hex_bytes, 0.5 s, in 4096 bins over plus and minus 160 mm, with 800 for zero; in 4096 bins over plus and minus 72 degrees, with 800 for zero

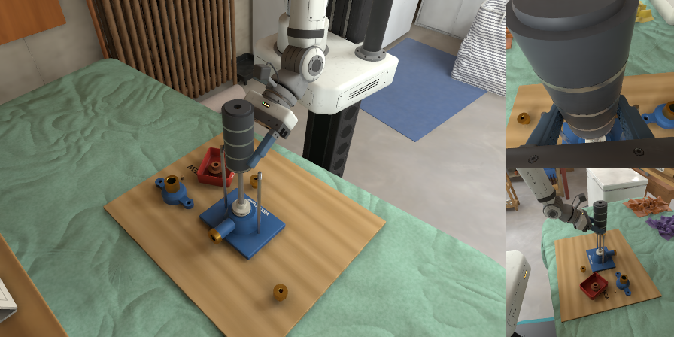R -24 509 547, -56 58 -59, -72 1 69, 58. Camera 1538, 0 71 70, 100 0 0

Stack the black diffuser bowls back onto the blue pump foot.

6178069528008008008EA
